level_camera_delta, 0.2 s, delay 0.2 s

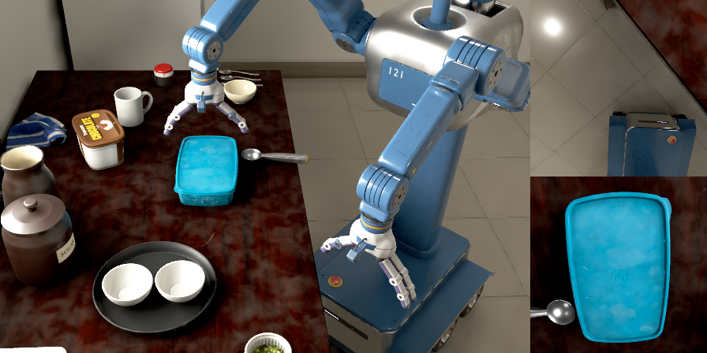R -119 849 1280, 0 100 1, -100 0 -3, 126, tips 0 -96 131, 12 94 133, -12 94 133. L 233 913 859, 0 100 0, -75 0 66, 126, tips 0 102 126, 12 -100 130, -12 -100 130. Camera 1020, 2 61 79, 100 -3 0

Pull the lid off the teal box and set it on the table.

R500536500t500501500i500501499m500501499 L500536500500500500500t500500501i500499499m500499499
